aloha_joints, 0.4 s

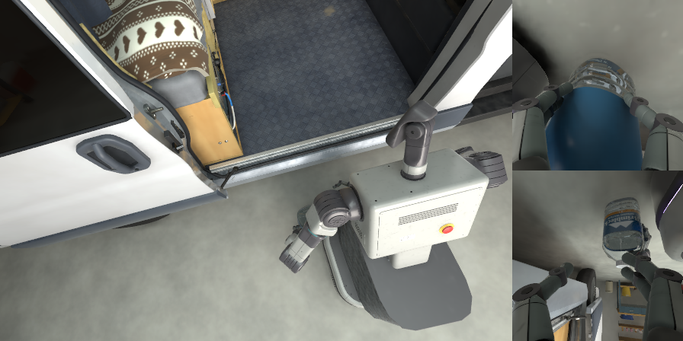R joints 54 31 -104 98 -11 -20 -61, 368 94 311, 12 71 -69, -99 7 -11, 70, tips 0 -44 145, 12 43 146, -12 43 146. L joints 4 33 -46 57 1 17 -72, 252 312 84, 34 -43 -84, 62 77 -14, 80, tips 0 47 145, 12 -43 146, -12 -57 146. Torso joints 15. Camera -10 424 1854, 39 6 -92, -22 -96 -15
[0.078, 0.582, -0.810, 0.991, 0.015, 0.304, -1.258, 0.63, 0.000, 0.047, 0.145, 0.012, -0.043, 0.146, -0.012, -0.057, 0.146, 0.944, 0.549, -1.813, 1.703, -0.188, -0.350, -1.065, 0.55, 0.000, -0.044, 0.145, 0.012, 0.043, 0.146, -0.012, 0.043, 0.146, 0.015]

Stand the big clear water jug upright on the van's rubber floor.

[0.099, 0.501, -0.728, 1.031, 0.007, 0.193, -1.279, 0.52, 0.000, 0.041, 0.146, 0.012, -0.043, 0.146, -0.012, -0.016, 0.143, 0.942, 0.546, -1.813, 1.699, -0.187, -0.348, -1.064, 0.56, 0.000, -0.044, 0.145, 0.012, 0.043, 0.146, -0.012, 0.043, 0.146, 0.016]
